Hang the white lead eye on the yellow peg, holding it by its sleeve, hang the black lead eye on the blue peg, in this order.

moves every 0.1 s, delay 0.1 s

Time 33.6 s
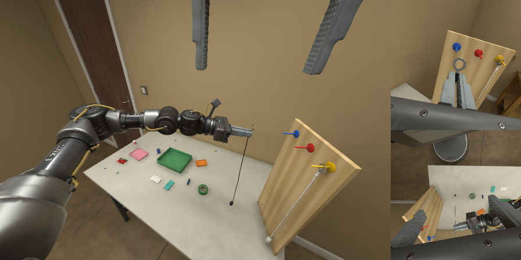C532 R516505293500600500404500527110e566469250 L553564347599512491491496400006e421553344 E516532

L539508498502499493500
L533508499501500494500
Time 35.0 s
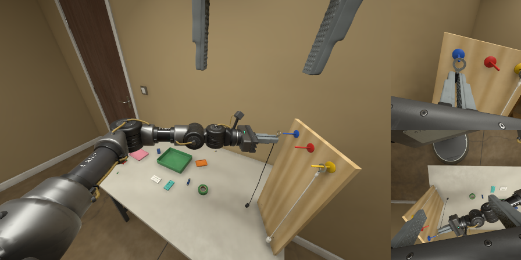C532 R516505293500600500404500528110e566469250 L573569346600500492492500400006e441564345 E516532

L508500500
L509500499
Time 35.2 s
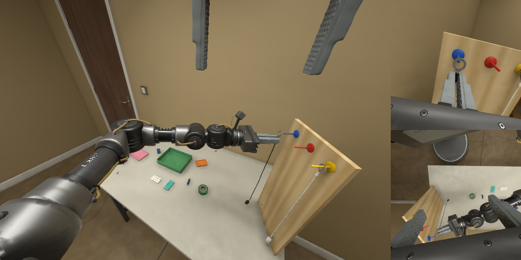C532 R516505293500600500404500528110e566469250 L574569346600500492492500400006e442564345 E516532

L511500499
L510499498
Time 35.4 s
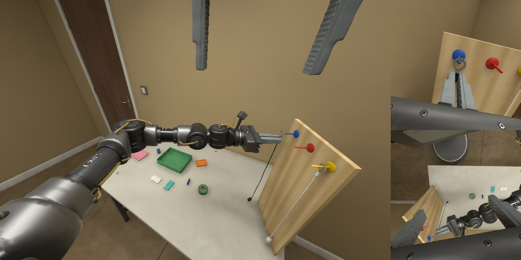C532 R516505293500600500404500528110e566469250 L576569345600500492492500400006e444564345 E516532

L510499499
L510500499
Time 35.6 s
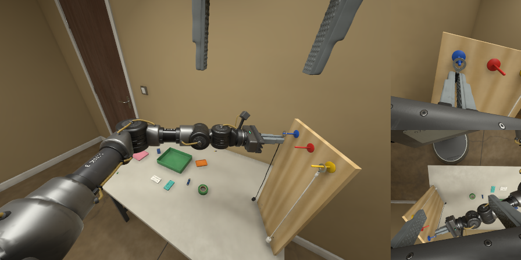C532 R516505293500600500404500528110e566469250 L578569345600500492492500400006e446564345 E516532

L510500499
L510500499
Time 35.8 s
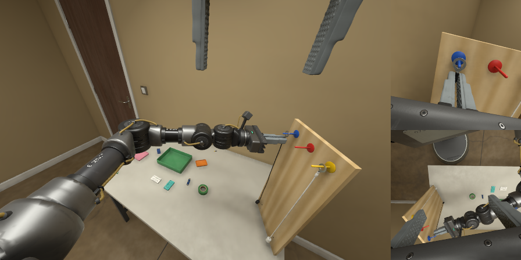C532 R516505293500600500404500528110e566469250 L580569345600500492492500400006e448564345 E516532

L509500499
L507502499
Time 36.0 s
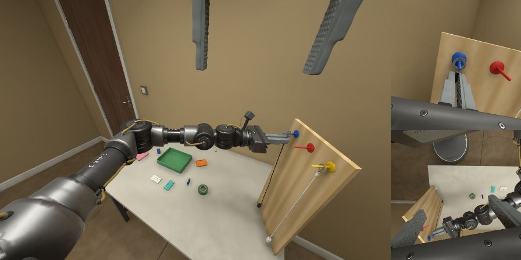C532 R516505293500600500404500528110e566469250 L582569345600500491491500400006e450564345 E516532

L504503500
hold
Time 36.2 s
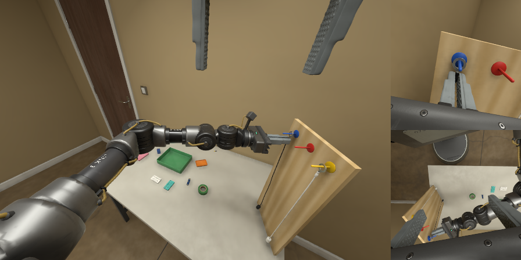C532 R516505293500600500404500528110e566469250 L583570345600500492492500400006e451565345 E516532

L500501499
hold
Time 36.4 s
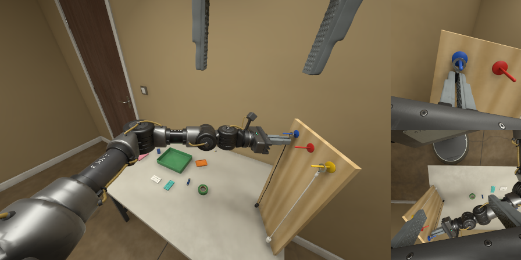C532 R516505293500600500404500528110e566469250 L583570345600500492492500400006e451565345 E516532

hold
hold
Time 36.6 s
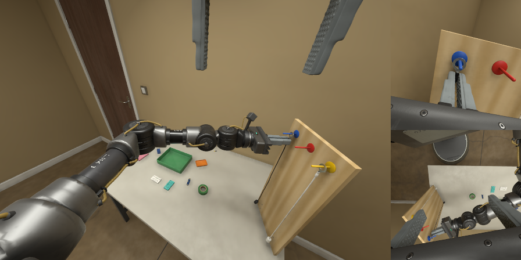C532 R516505293500600500404500528110e566469250 L583570345600500492492500400006e451565344 E516532

L500500500500501500516
Le500497500
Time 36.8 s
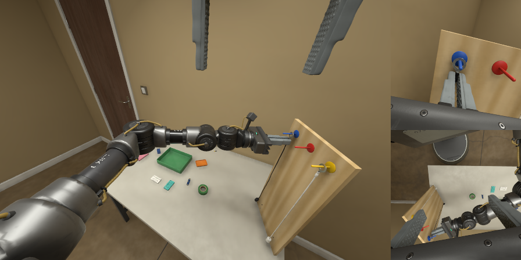C532 R516505293500600500404500528110e566469250 L583570345600500491491500400008e451565345 E516532

hold
hold
